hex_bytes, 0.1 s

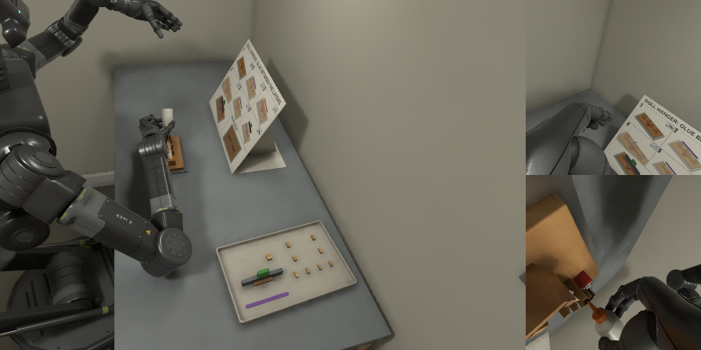R -259 735 940, 39 9 91, -88 32 35, 31, tips 14 23 124, 24 68 125, 6 69 125, -10 43 56, -22 41 51. L -257 488 1116, 74 61 -29, -31 -7 -95, 96, tips 15 12 123, 21 -106 124, 4 -106 125, -13 -107 122, -28 -104 102. Base. Camera 818, 7 71 70, 100 -9 0

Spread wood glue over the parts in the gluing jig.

7B47E27E8800800800D45800800800800800800800800800800800800800800800800800800800800800000800800800800800800800800800800800800800800800800800800
